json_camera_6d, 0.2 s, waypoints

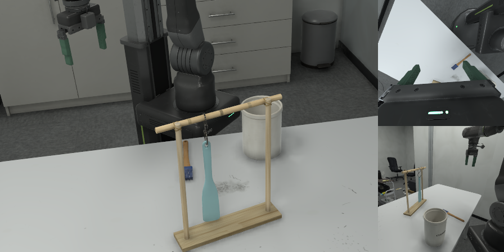R -278 -200 1407, 8 85 52, 63 -45 64, 110. Camera 1677, -8 -85 -52
{"arm": {"position": [-0.278, -0.200, 1.407], "rotation": [-0.777, -0.274, 0.567, 0.625, -0.445, 0.641], "gripper": 0.110}}

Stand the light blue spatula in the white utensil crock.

{"arm": {"position": [-0.278, -0.200, 1.407], "rotation": [-0.777, -0.274, 0.567, 0.625, -0.445, 0.641], "gripper": 0.110}}
